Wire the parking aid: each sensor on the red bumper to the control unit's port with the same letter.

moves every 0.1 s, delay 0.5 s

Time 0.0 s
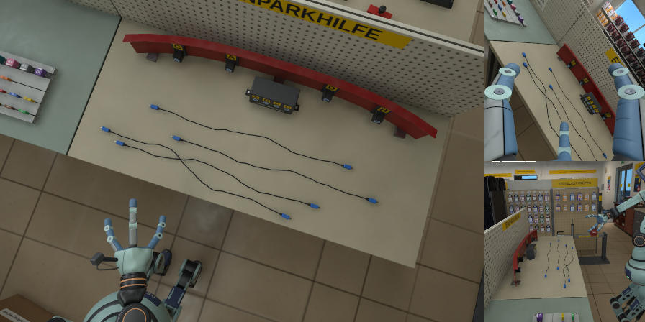C582 R428713244486537592595478524142t500418647i571541647m429541647e376652137

hold
B501499500
B504495500
B509490501
B514485501
B518481501
B522476502
B525472502
B528469502
B530468502
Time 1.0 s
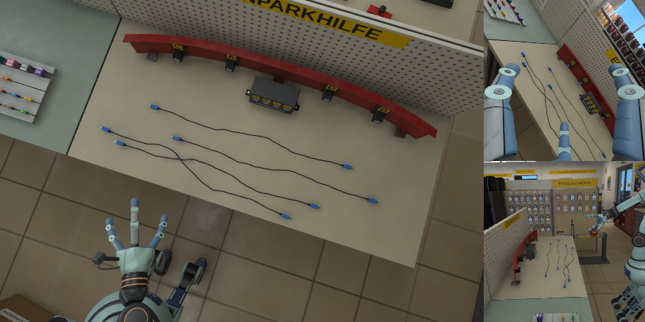C582 R429713245486536592595477524142t500418647i571541647m429541647e379652138

B532465503
B533464503
B534463502
B534463502
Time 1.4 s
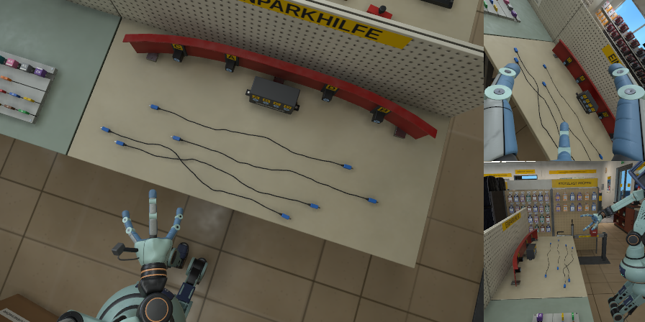C582 R441713250485537592594477524142t500418647i571541647m429541647e391652143

B534463503
B532465503
B530467502
B528469502
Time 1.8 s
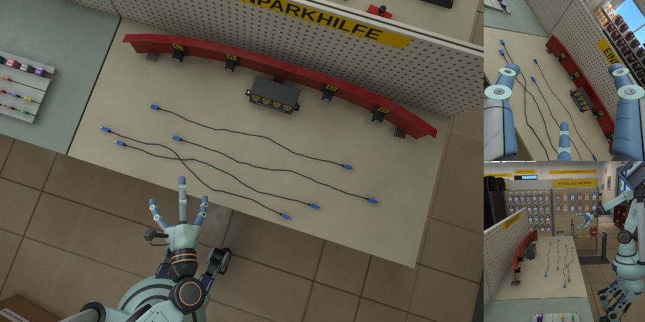C582 R457713258485537592594477525142t500418647i571541647m429541647e410652151

B525473502
B522476502
B518480501
B514484501
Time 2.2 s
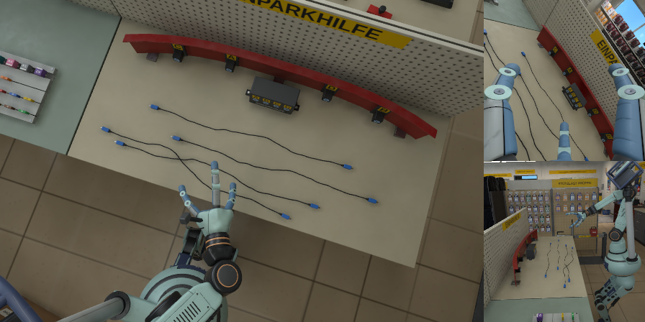C582 R479714268484537592594478526142t500418647i571541647m429541647e429652160

B510489501
B506494500
hold
hold
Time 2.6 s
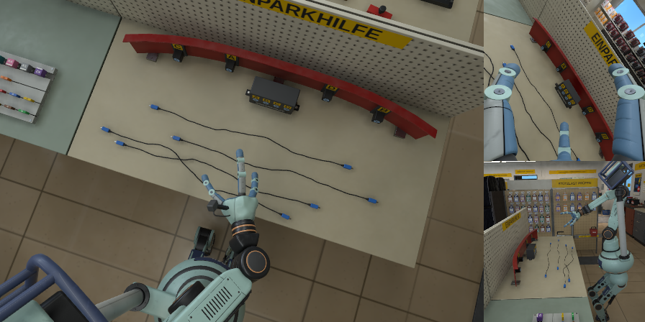C582 R494714275483537592594478526142t500418647i571541647m429541647e445652167

hold
hold
hold
hold
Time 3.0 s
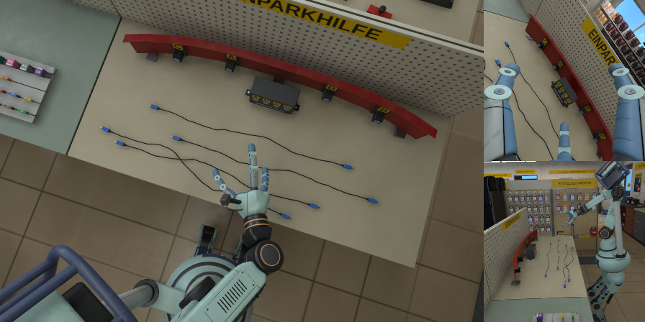C582 R500714278483537592594478526142t500418647i571541647m429541647e451652169

hold
R518507509497507502500t500504500i496498500m504498500
R536514518494513504500t500512500i490494500m510494500
R544518521493516505500t500512500i490494500m510494500
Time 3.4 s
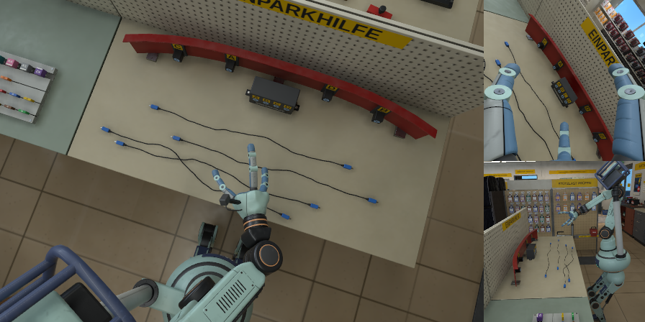C582 R499713277483537592594478526142t500418647i571541647m429541647e451652169

R544519519493517505500t500509499i491495499m509495499
R543520517493518504500t500506500i491495500m509495500
R542520516494518504500t500505500i490495500m510495500
R541521515494518504500t500506500i490494500m510494500
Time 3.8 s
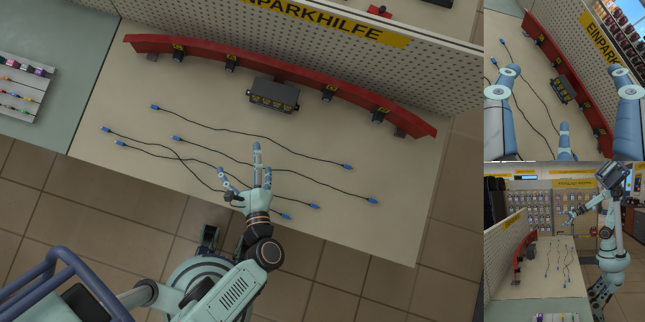C582 R505716280489539591596480521141t500421647i568539647m432539647e453651171

R541523514493518504500t500507500i490494500m510494500
R539523512493517503500t500508500i490494500m510494500
R538524510493517503500t500508500i490494500m510494500
R537524509493518503500t500508500i490494500m510494500
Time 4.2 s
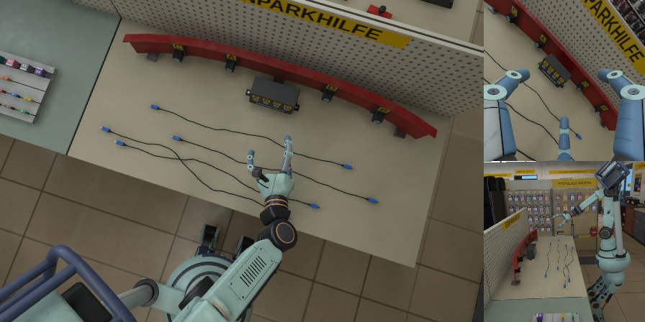C582 R524724288507548587599488498113t500434647i555532647m445532647e464649181

R536525508494518502500t500508500i490494500m510494500
R534525507494518502500t500508500i489494500m511494500
R532525506493518502500t500511500i489494500m511494500
R531525505493519501500t500512500i489494500m511494500
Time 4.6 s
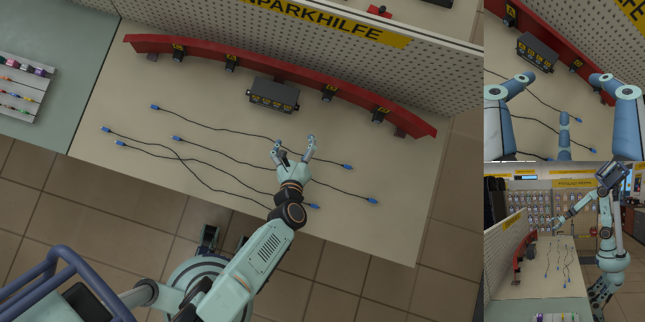C582 R540733293523557579597492478091t500442647i544526647m456526647e475649191

R530525504493519501500t500512500i495497500m505497500
R527525503494518501500t500512500i495497500m505497500
R524524501494517500500t500513500
R523524500494518500500t500504499i493496498m507496498
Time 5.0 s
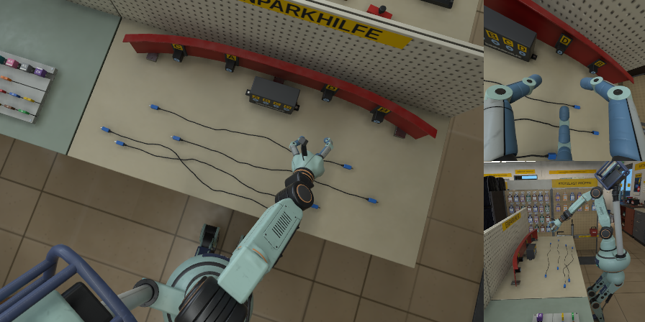C582 R555744296539565565589493455065t500452647i532519647m468518647e484652202

R521525500494518499500t500516493i478487488m522487488
R518524500494517499500t500505499i494497498m506497498
R515524499494518499500t500512496i489493494m511493494
R512524498494518498500t500495504i512507506m488507506
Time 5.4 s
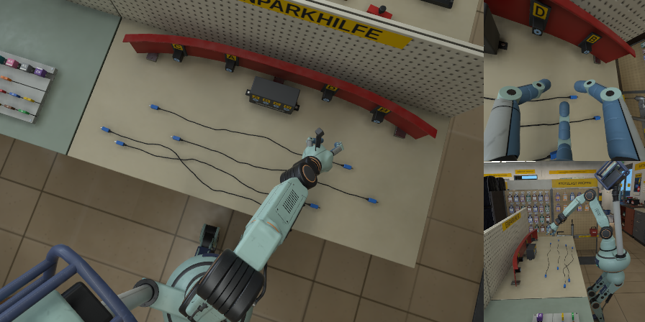C582 R570757297554572544572488431039t500469647i522513647m478513647e493657214

R511524498494518498500t500495503
R508524497494517498500
R505523497494517497500
R503523496494517496500
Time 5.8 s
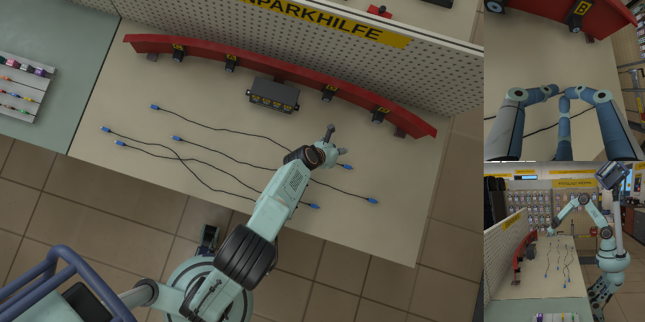C582 R579768296563575521551481416011t500481644i509505642m491505642e500665226

R500521496494516496500
R499513498496510498500
hold
R500500499
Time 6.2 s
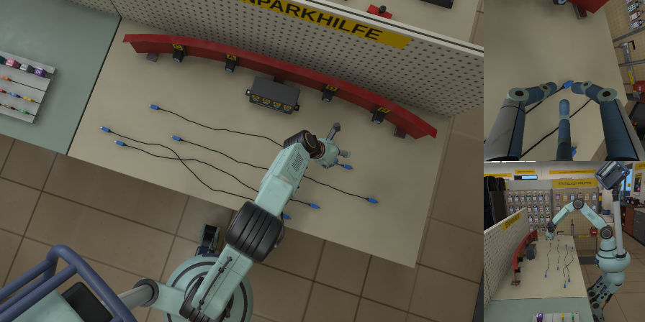C582 R583778294567574497527472408028t500478647i519511647m481511647e505675237

hold
R502501499
R510508495
R520516489
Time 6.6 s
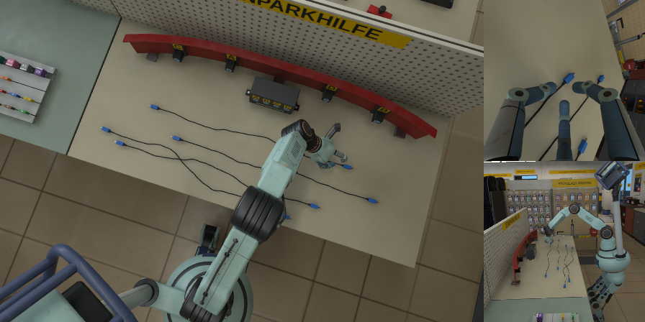C582 R583785292568571479509464407030t500477647i520512647m480511647e507686246

R524520487
R522519488
R516518491
R510515496501500499500
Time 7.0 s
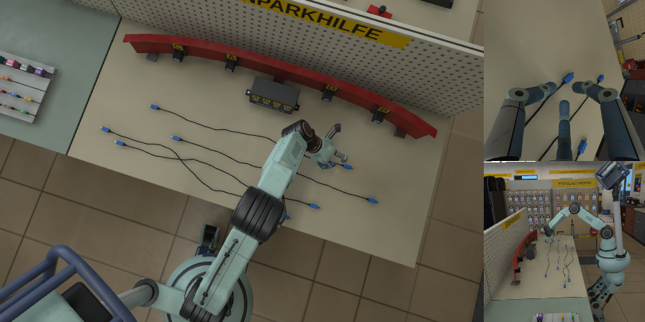C582 R584786292568571480509464407030t500477647i520512647m480511647e507686246

R505513497t500497501
R503512497t500500503i495497500m501496501
R503512497t500499503
Rt500499503i495497500m500495501
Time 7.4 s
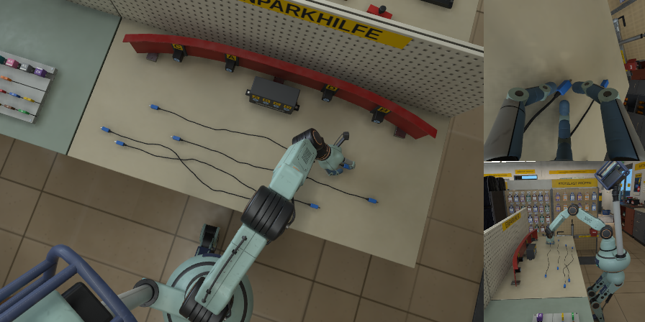C582 R593794286568571479509464407029t500478646i520512647m480512647e513690247

Rt500493503i495497499m495497501
Ri495497499
Ri495497500
Ri501500500
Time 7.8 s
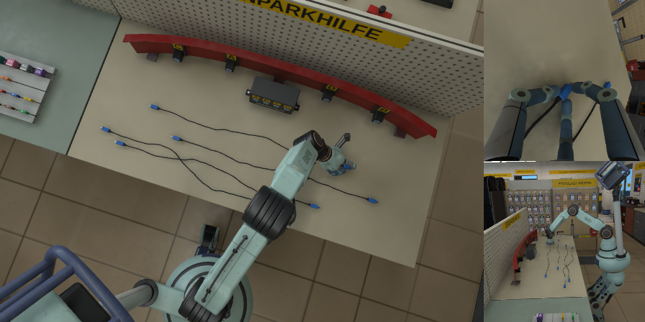C582 R594795287569570481509466406019t500486643i518510647m487513645e515692247

Rt500498502i494497497m501494499
R502509497i493496496m502494499
R502506497t500499501i492495495m503493498
R502502497t500498502i493496497m501494499
R501497498t500499501i493496496m503494498
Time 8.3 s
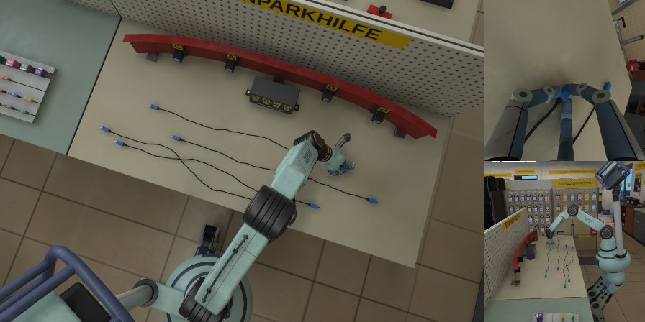C582 R595795287569570481509466406014t500487643i513507647m488512645e515692247

R501491498t500501500m504495497
R501485499t500505498i496498498m507496496
R500483500t500507497i499499500m507495496
R499489501
Rm507493496
Rt500506497
